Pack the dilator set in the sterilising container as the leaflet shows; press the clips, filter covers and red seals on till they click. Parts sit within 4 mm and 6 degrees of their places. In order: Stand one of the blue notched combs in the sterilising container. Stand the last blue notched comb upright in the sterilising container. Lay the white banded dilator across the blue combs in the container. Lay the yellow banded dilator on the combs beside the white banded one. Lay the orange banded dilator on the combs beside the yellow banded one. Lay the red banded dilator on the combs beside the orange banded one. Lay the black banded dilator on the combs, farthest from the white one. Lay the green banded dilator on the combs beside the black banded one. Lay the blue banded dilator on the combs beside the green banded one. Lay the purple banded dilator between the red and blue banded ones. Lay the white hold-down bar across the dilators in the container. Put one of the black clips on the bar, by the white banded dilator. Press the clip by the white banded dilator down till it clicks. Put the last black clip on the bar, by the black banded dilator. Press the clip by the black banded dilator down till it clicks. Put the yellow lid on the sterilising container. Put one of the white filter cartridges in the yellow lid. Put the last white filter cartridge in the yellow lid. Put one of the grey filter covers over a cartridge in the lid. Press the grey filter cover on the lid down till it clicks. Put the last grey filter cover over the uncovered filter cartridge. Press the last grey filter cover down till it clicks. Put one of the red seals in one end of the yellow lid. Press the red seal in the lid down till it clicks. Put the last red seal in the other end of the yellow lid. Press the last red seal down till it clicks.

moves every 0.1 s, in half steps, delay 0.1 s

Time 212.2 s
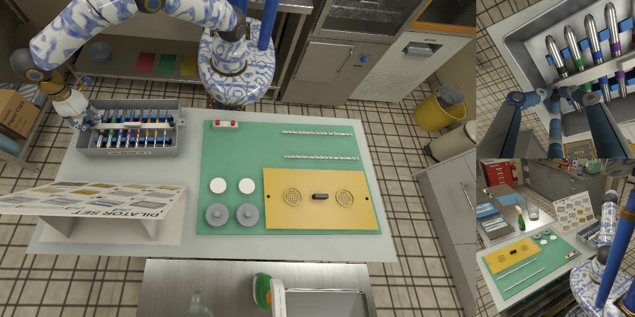C565 R381667356497600504563505423011t500486646i512506646m488506646e450576390

R500510500
R500508500
R500508500
R500508500
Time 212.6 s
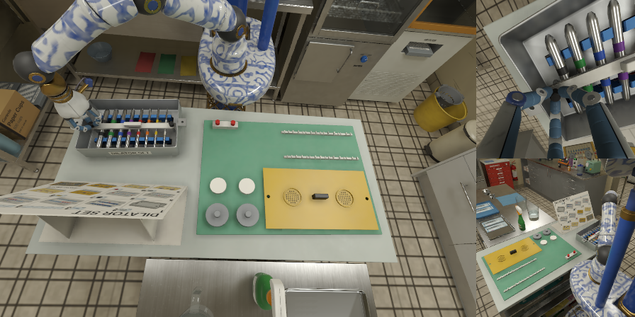C565 R381669356497600504563505423011t500486646i512506646m488506646e449577390

R500508500
R500510500
R500500500
hold
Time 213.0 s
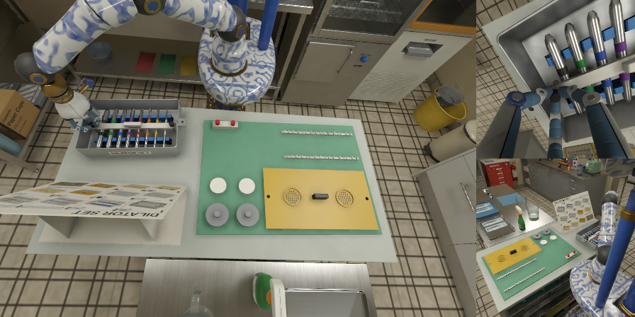C565 R381669356497600504563505423011t500486646i512506646m488506646e449577389

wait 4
Rt500507497i492495497m508495496
Rt500502499i498499499m502499499
Rt500499500i501500500m499500500
Rt500499500i501501500m499501500
Rt500498500i502501500m499501500
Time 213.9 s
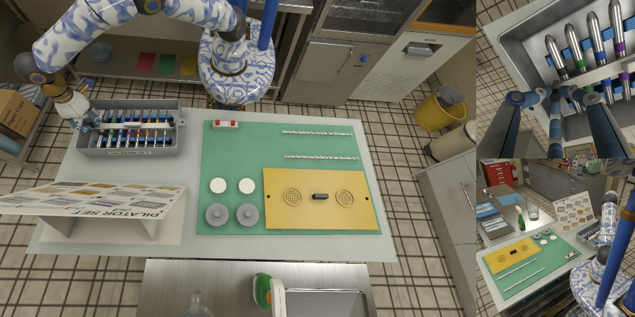C565 R381669356497600504563505423014t500484646i513507647m487507646e449577389

Rt500498500m498501500
hold
Ri502501500
R500496500t500499500m499501500
R500486500i502501500m499501500
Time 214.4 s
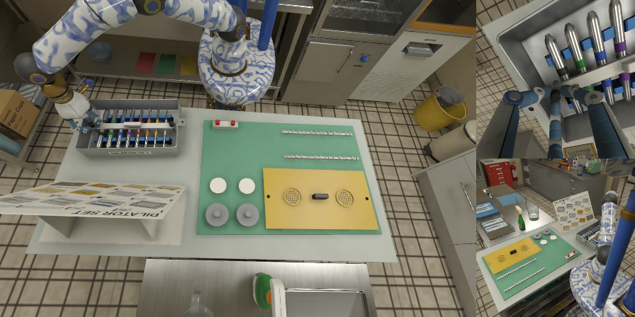C565 R381669356497600504563505423019t500482646i515508647m485508646e449577389

R500476500t500503500i496498500m503499500
R500476500t500504500
R500484500t500504500i495498500m504498500
R500492500t500504500i495498500m504498500
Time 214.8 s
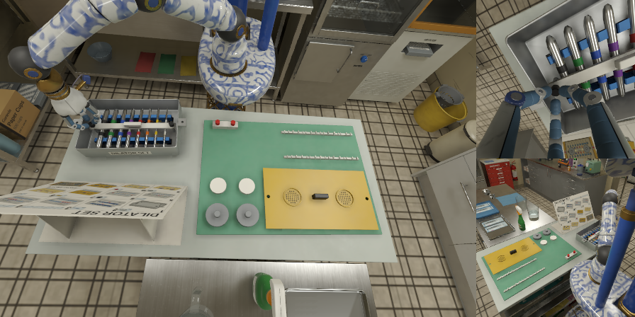C565 R381665356497600504563505423014t500485646i513507647m487508646e450576390

R500498500t500504500i495498500m504498500
R500504500t500504500i495497500m504498500
R500510500t500504500i495497499m504498500
R500512500t500504500i496497499m504498500
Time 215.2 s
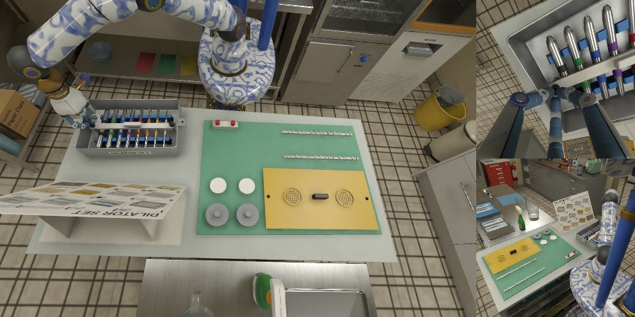C565 R381665356497600504563505423003t500490646i507504647m491505647e450576390

R498512500t500504500i499499499m504498500
R498514500t500505500m500500499
R498520500502500500500t500504498i493496496m506496496
R500524498t500508495i487492492m512492492
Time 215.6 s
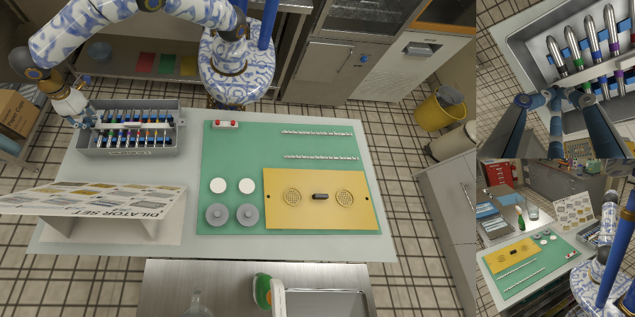C565 R381666356497600504563505423002t500493647i508505647m492506647e450576390

R500528498t500507495i488492493m511492493
R498530498i487492492m512492492
R498532500t500509495i486492492m513492492
R498534500t500510495i485491491m514491491
Rt500511494i483490490m516491490
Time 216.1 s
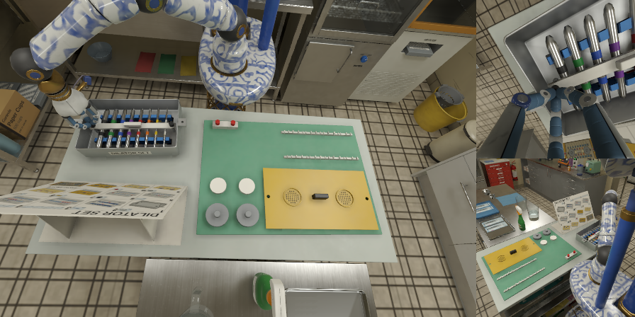C565 R381666356497600504563505423002t500492646i508505647m492505646e449577390

hold
Rt500513494i482489489m517490489
hold
hold
R498510498
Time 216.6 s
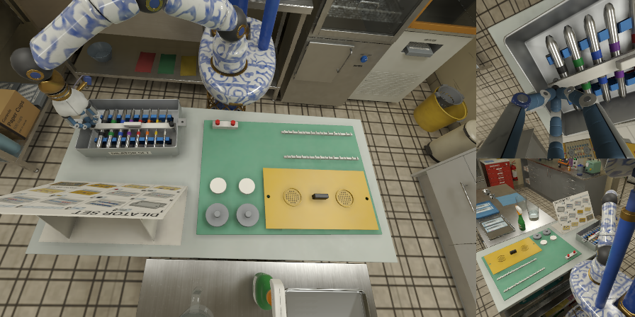C565 R381666356497600504563505423002t500492646i508505647m492505646e449577390

R504488497
R531468490
R564454482t500510494i484491489
R587466474500504500500t500503496i491495493m507495494
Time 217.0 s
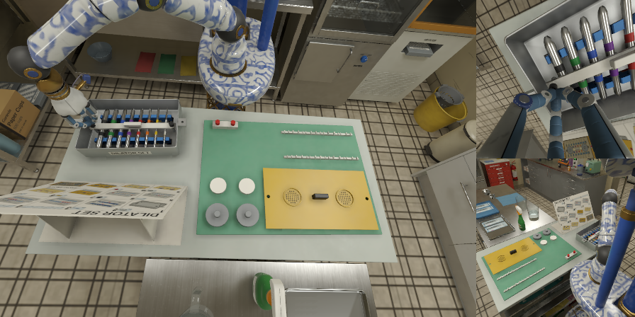C565 R383663355497600505563505423000t500494646i506503646m494504645e452574390

R596484470500506498500t500489499i506504498m493503499
R600494470498508498500t500481501i516510500m483509501
R605496471498510500500t500482502i517510501m483510502
R605498471500510498500
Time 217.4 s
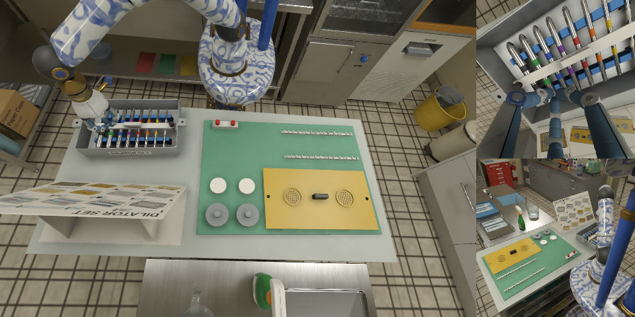C565 R404658348497600503560504420011t500484645i511506645m489506644e466563391

R602500469500510498500
R602500469500512498500e557480498
R602500469500512498500
R602500469500510498500
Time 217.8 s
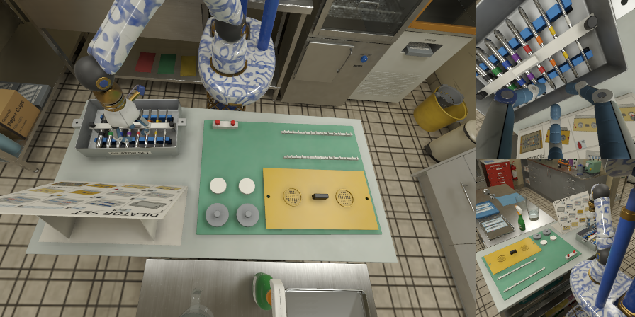C565 R428658341498600502553503415038t500473646i523513646m476513646e479556391

R600500470498510498500
R601500472498512498500
R603500471498512500500
R602500469500510500500
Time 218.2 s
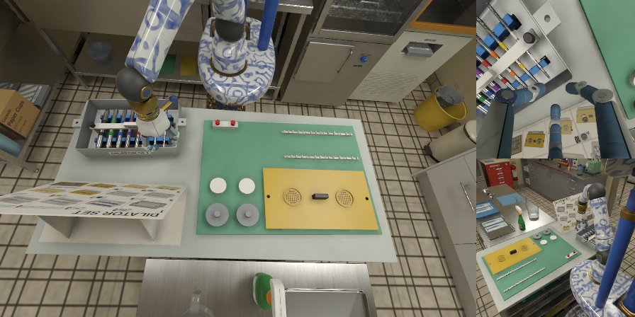C565 R450658335498600501545502411038t500473646i524513646m476513646e490553393

R602500469500510498500
R602500469498510498500
R603500471498512498500
R603500471498512498500
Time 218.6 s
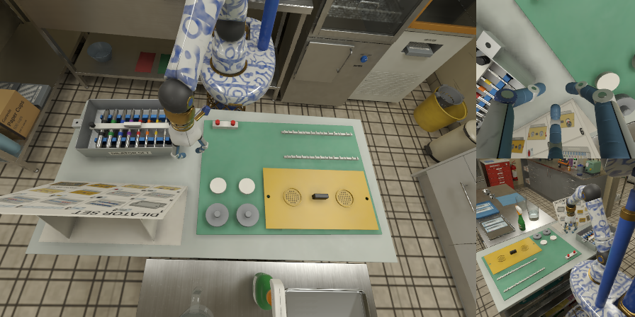C565 R473658328498600500538501407038t500473646i524513646m476513646e499552393

R602500469498510498500
R602500469500510498500
R601500472500510498500e547512488
R603500471498510498500
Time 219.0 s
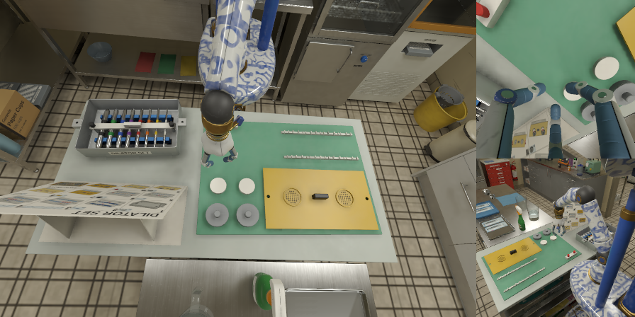C565 R496658321498600499530500405038t500473646i524513646m476513646e507553391

R602498469498512498500
R600500470498512498500
R600500470498510498500
R602500469498510498500
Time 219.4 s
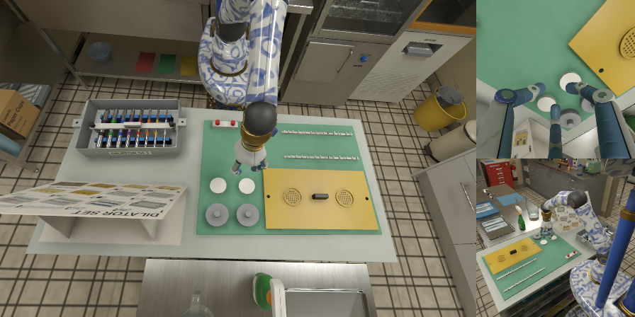C565 R519658314498600498521498402038t500473646i524513646m476513646e518557388

R603500471498510498500
R603500471498510498500
R600500470498512498500
R600500470498512498500
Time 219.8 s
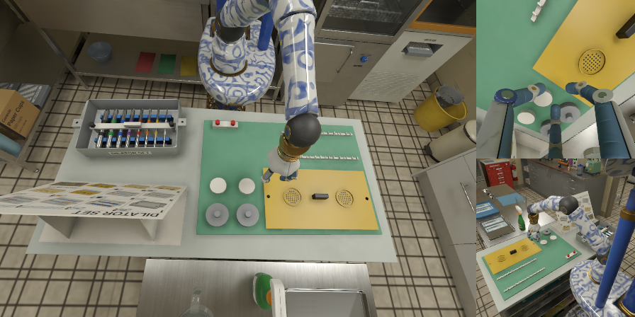C565 R543658307499600497513497401038t500473646i524513646m476513646e528564383

R602502469498510498500
R602504469498508498500
R600506468498508498500
R594514471498506498500
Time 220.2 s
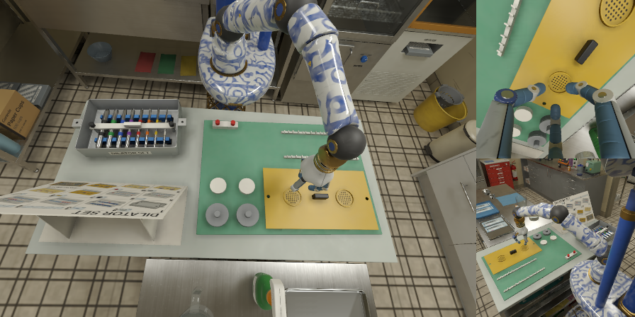C565 R565658301498600496505496400038t500473646i524513646m476513646e538577377

R583522475
R556530482
R529534491
R509522496
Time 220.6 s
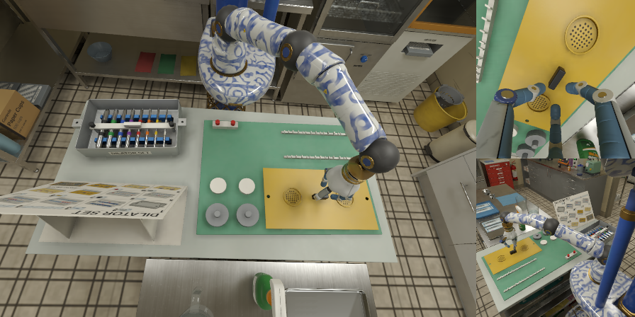C565 R583663295498600495502495400038t500473646i524513646m476513646e545597370

hold
hold
hold
hold
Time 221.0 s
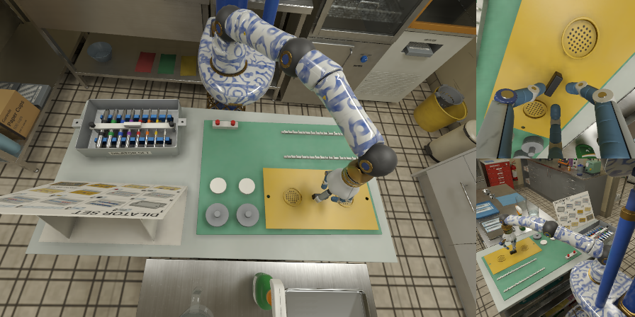C565 R584666295499600495502495400038t500473646i524513646m476513646e546599370

hold
hold
R500518498498502500500
R497536496
R498540498
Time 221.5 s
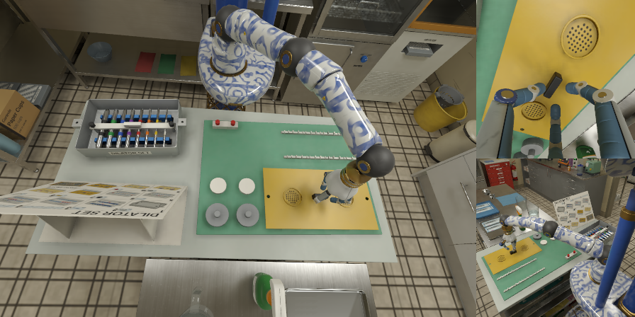C565 R584669295499600494501494400038t500473646i524513646m476513646e546599370

R500536500
R500520500
hold
R498500500
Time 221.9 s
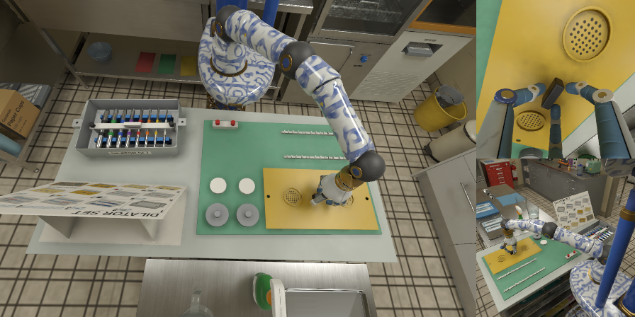C565 R584675294499600494501494400038t500473646i524513646m476513646e547601369

Rt500505500i496498500m504498500
hold
Rt500505500
Rt500505500i496498500m504498500
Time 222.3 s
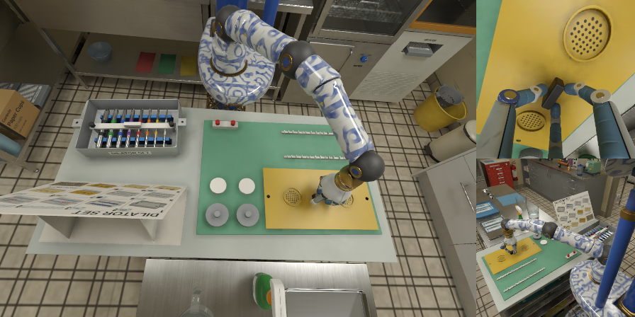C565 R584675294499600494501494400031t500477646i521512646m479512646e547601370

Rt500505500i496498500m504498500
Rt500499500i496498500m504498500
Ri496498500m504498500
Ri496498500m504498500
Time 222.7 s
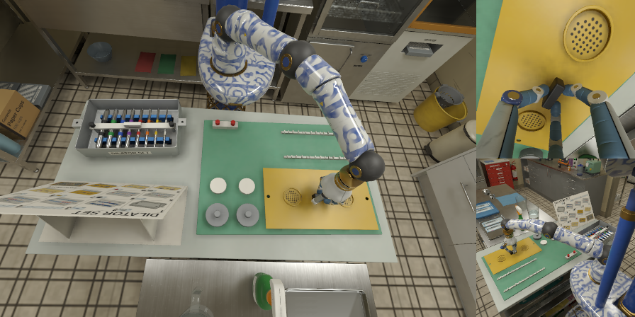C565 R584675295499600494501494400024t500479647i517510646m483510646e547601370

Ri496497500m504498500
Rt500501500i496497500m504497500
Ri496497500m500499500
Ri495497500
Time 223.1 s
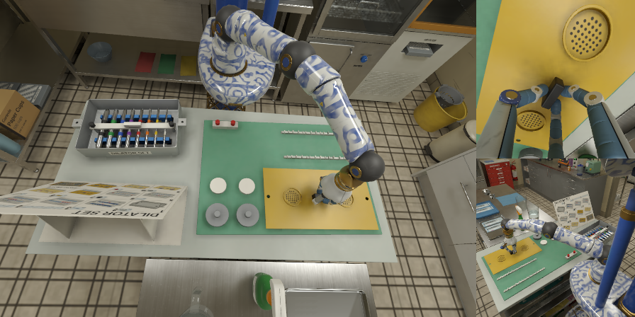C565 R584675294499600494501494400019t500478647i513508647m487508647e547601369

Ri495496500
Ri494495499
Ri493495499
Rt500507497i490493494m508495496
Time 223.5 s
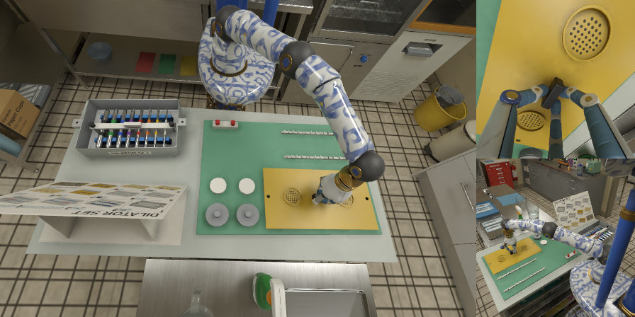C565 R584675294499600494501494400018t500478647i510507649m486509647e547601369

Rt500521490i475483480m524486484
Rt500532480i465476463m535479468
Rt500535476i466475460m533478466
Ri467475461m531478468
R500496500m530478469
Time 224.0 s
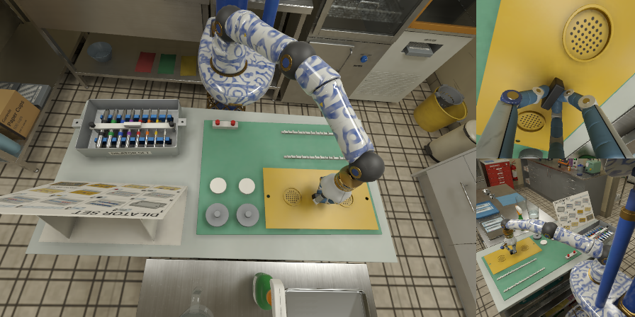C565 R584675294499600494502494400007t500481645i503506645m493506643e547601369

Rt500533478i467474462
Ri468474462
hold
hold
R500494500
Ri468473462m529477470
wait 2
R500474500
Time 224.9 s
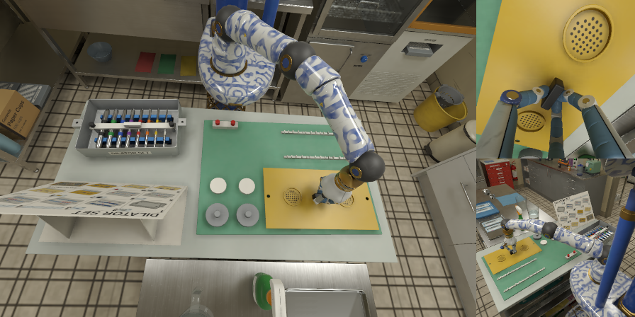C565 R584675294499600494502494400007t500481646i503506645m493506643e547601369

R498448502
R489426506t500534477i470472463m532479467
R480412512
R465412519
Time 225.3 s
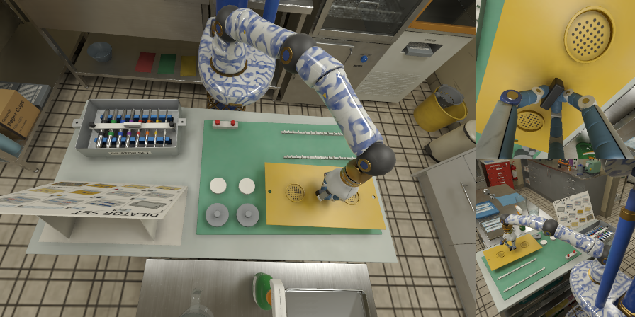C565 R583663295499600493501493400007t500480646i503506645m493506643e546596370

R448424528
R433442534e476408545
R424460540502498500500
R418476543
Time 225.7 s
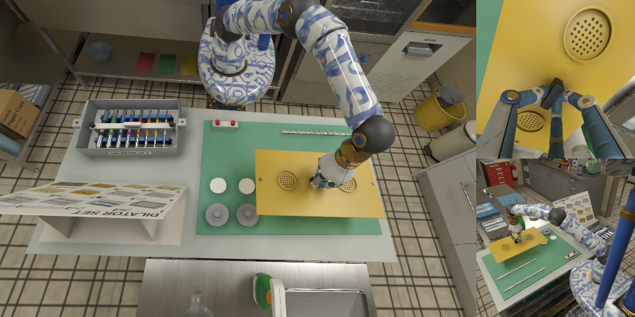C565 R570649301499600493502493400007t500480646i503505645m494506643e541577378

R414486544
R412492544t499535476i471471463
R414496542500498502500
R414498542
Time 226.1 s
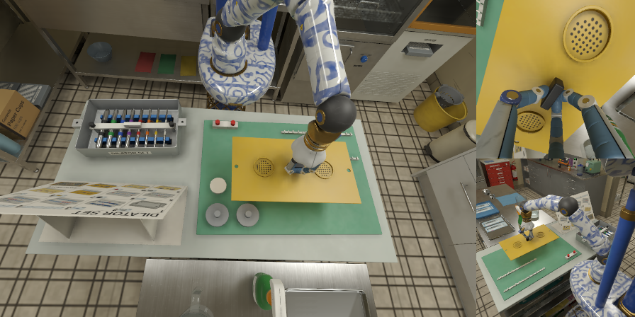C565 R551647311500600494502494400007t500480646i503505645m494506643e532561389

R414496544
R414496542502500502500
R414496540
R412496540502498502500t499535476i471471464
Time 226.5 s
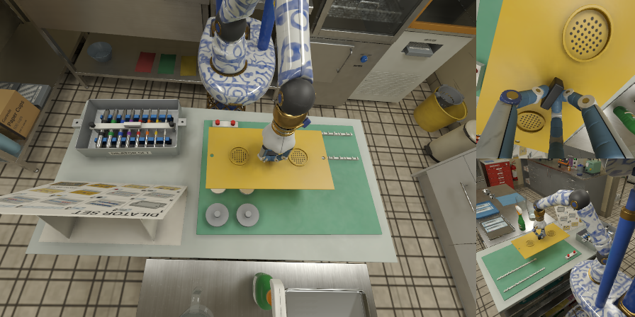C565 R532647320499600494503494400007t500480646i504505645m494506643e522552397

R413496538
R413496536502500500500
R411496536
R411496534502498502500t499535476i472471465
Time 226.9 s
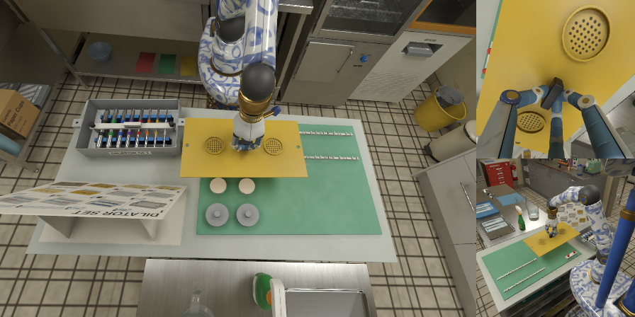C565 R512647329500600495504495400007t500480646i504505645m494506643e513547403

R412496532
R410496532
R410496530t499536475
R410496530502498500500
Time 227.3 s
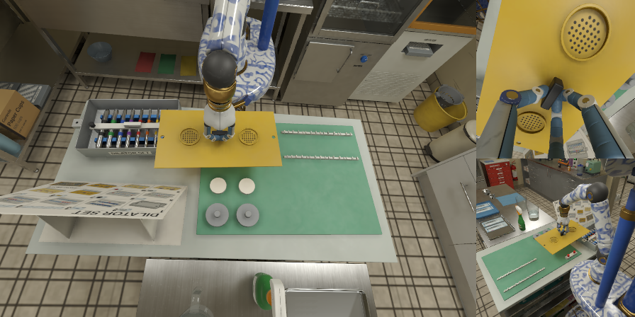C565 R492647336499600495505495400007t500480646i504505645m494505643e506544408

R410498528t499536475
R407498527t499536475i473470466
R409496525
R411496524
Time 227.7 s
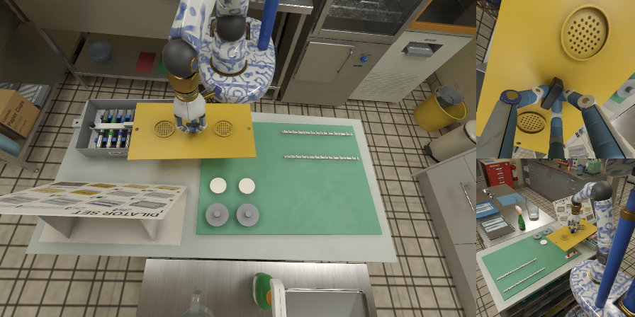C565 R472647343500600496506496400007t500480646i504505646m495505643e501544410

R409498523500498502500t499536475e483508485
R407498523t499536475
R409496523t499536475
R409496523t499536475i473470467
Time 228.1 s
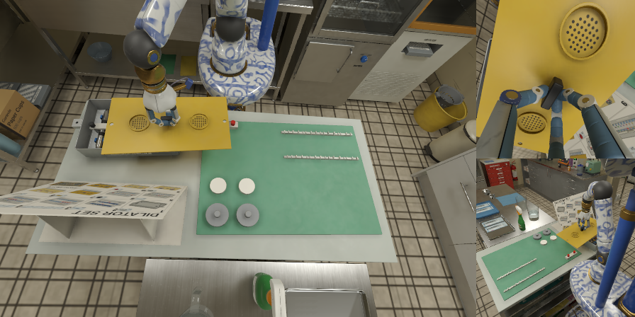C565 R451647348500600496507496400006t500480646i504504646m495505643e496545407

R407498523t499536475
R407502523500498500500t499536475
R409504523t499536475i473470467
R412512522500500502500t498536475
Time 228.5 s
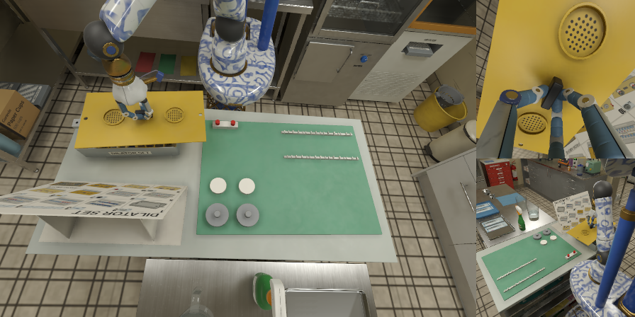C565 R430648353500600497508497400006t500480646i505504646m496505643e488548402

R420520520t498536475
R448528513t498537474m529480468
R477530506t498537474
R496518501t498537474
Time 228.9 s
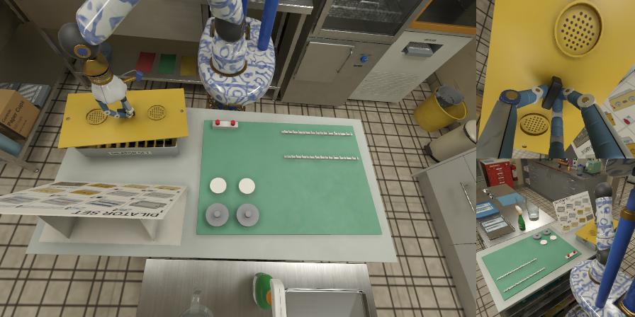C565 R415654357500600497508497400006t500479646i506504646m497505642e479553396

Rt498537475
Rt498537475m528480469
Rt498537474i472471466
Rt498537474
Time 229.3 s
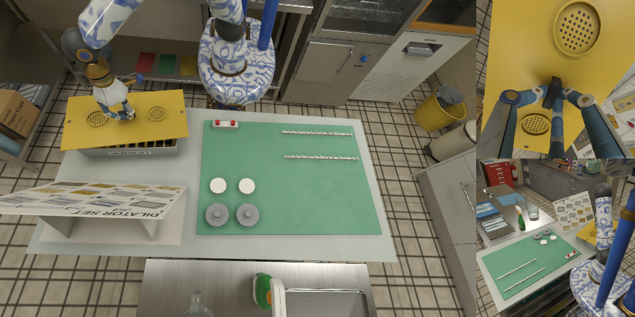C565 R415655357499600497508497400006t500479646i506504646m497505642e478554395

Rt498537474
Rt498537474
Rt498537474
Rt498537474i471471466
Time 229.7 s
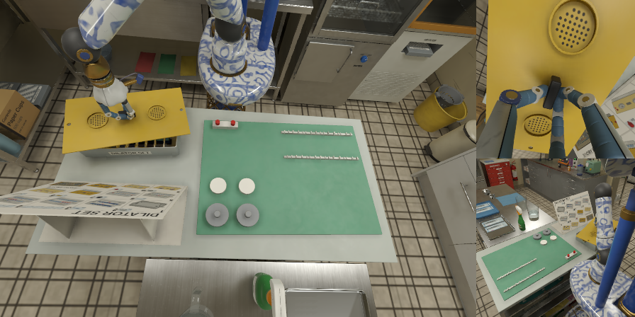C565 R415655357499600497508497400007t500479646i508503647m499506641e478554395

Rt498537474
Rt498537474i470471465m525482472
Rt498537474
R500498502t498537474i469472466m524480471
